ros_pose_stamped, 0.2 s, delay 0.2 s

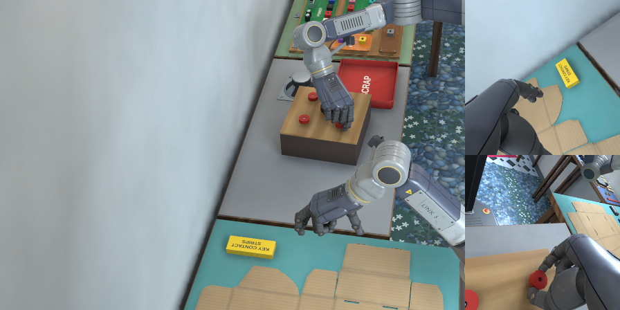R 506 -59 97, 0 0 -100, -62 78 0, 14, tips 18 27 125, 15 67 125, 7 44 64, -10 42 56, -22 41 51. L 501 359 163, 0 0 -100, -100 0 0, 96, tips 15 12 123, 23 -106 124, 6 -106 125, -10 -40 66, -21 -39 60. Base. Camera 424 1342 1288, 19 -71 -67, -98 -17 -10
right_pose: {position: {x: 0.5064, y: -0.0594, z: 0.0970}, orientation: {x: -0.329, y: 0.944, z: 0.001, w: 0.003}}
right_gripper: {position: 0.0140}
right_thumb: {thumb_x: 0.0176, thumb_y: 0.0269, thumb_z: 0.1246}
right_index: {index_x: 0.0150, index_y: 0.0674, index_z: 0.1254}
right_middle: {middle_x: 0.0070, middle_y: 0.0444, middle_z: 0.0635}
right_ring: {ring_x: -0.0100, ring_y: 0.0418, ring_z: 0.0562}
right_little: {little_x: -0.0223, little_y: 0.0411, little_z: 0.0513}
left_pose: {position: {x: 0.5013, y: 0.3586, z: 0.1626}, orientation: {x: 0.707, y: -0.707, z: 0.000, w: 0.001}}
left_gripper: {position: 0.0960}
left_thumb: {thumb_x: 0.0151, thumb_y: 0.0123, thumb_z: 0.1230}
left_index: {index_x: 0.0232, index_y: -0.1055, index_z: 0.1243}
left_middle: {middle_x: 0.0059, middle_y: -0.1062, middle_z: 0.1253}
left_ring: {ring_x: -0.0103, ring_y: -0.0399, ring_z: 0.0663}
left_little: {little_x: -0.0213, little_y: -0.0389, little_z: 0.0600}
base: {forward: 0.0000, left: 0.0000, turn_left: 0.000}

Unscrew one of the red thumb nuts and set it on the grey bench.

right_pose: {position: {x: 0.5056, y: -0.0603, z: 0.0971}, orientation: {x: 0.027, y: 1.000, z: -0.001, w: 0.002}}
right_gripper: {position: 0.0203}
right_thumb: {thumb_x: 0.0153, thumb_y: 0.0223, thumb_z: 0.1245}
right_index: {index_x: 0.0150, index_y: 0.0702, index_z: 0.1254}
right_middle: {middle_x: 0.0060, middle_y: 0.0442, middle_z: 0.0701}
right_ring: {ring_x: -0.0099, ring_y: 0.0406, ring_z: 0.0619}
right_little: {little_x: -0.0212, little_y: 0.0386, little_z: 0.0555}
left_pose: {position: {x: 0.5006, y: 0.3577, z: 0.1633}, orientation: {x: 0.707, y: -0.707, z: 0.000, w: 0.001}}
left_thumb: {thumb_x: 0.0151, thumb_y: 0.0120, thumb_z: 0.1231}
left_index: {index_x: 0.0233, index_y: -0.1056, index_z: 0.1243}
left_middle: {middle_x: 0.0060, middle_y: -0.1062, middle_z: 0.1253}
left_ring: {ring_x: -0.0104, ring_y: -0.0399, ring_z: 0.0667}
left_little: {little_x: -0.0217, little_y: -0.0387, little_z: 0.0602}
base: {forward: -0.0001, left: 0.0001, turn_left: 0.000}
